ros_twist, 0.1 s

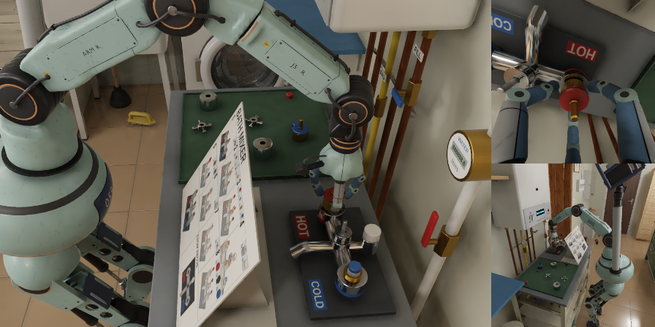R 582 -119 105, -1 1 -100, 19 98 1, 50, tips 0 -33 147, 28 17 147, -28 16 147. Base. Camera 349 -807 827, 4 75 -66, 100 -6 0

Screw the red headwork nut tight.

twist: {linear: {x: 0.007, y: -0.001, z: -0.002}, angular: {x: 0.00, y: 0.00, z: 2.23}}
gripper: {position: 0.050}
thumb: {thumb_x: 0.000, thumb_y: 0.000, thumb_z: 0.000}
index: {index_x: 0.000, index_y: 0.000, index_z: 0.000}
middle: {middle_x: 0.000, middle_y: 0.000, middle_z: 0.000}
cmd_vel: {linear: {x: 0.000, y: 0.000}, angular: {z: 0.00}}
